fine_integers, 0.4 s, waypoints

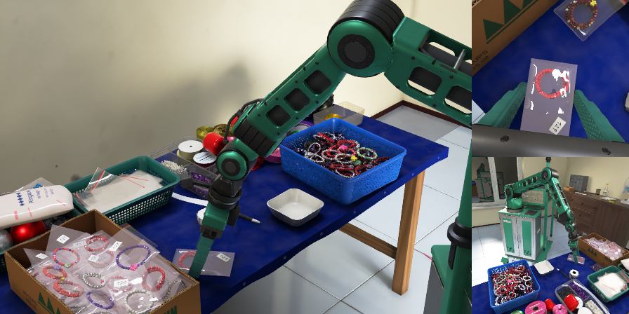R 578 635 567, 3 32 -95, 99 -11 0, 84. Camera -621 516 1509, 87 2 -49, 2 -100 -1
57808,63473,56722,-21626,-19303,-3587,8447

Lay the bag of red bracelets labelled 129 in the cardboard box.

57790,63519,58742,-21713,-19211,-3589,7945
